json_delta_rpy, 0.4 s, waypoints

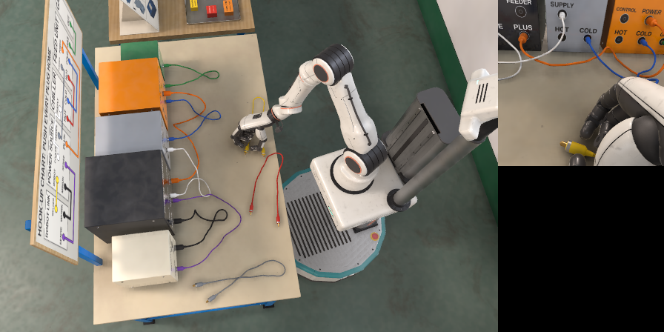R 380 -300 5, 28 38 -88, 81 -59 0, 12, tips 24 43 155, 24 91 157, 9 62 105, -14 57 94, -31 56 85. Base. Camera 666 408 1683, -15 -35 -93, -94 33 3

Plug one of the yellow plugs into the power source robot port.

{"arm": {"position": {"x": -0.3, "y": 0.7, "z": -8.6}, "rotation": {"roll": 0.0, "pitch": 0.0, "yaw": 0.5}, "thumb": {"thumb_x": -0.2, "thumb_y": -0.6, "thumb_z": 0.5}, "index": {"index_x": -0.5, "index_y": 0.6, "index_z": 0.2}, "middle": {"middle_x": 0.0, "middle_y": 0.0, "middle_z": -0.6}, "ring": {"ring_x": -0.1, "ring_y": 0.0, "ring_z": 0.2}, "little": {"little_x": 0.6, "little_y": 0.6, "little_z": -0.7}}, "base": {"forward": 0.1, "left": 0.2, "turn_left": 0.0}}
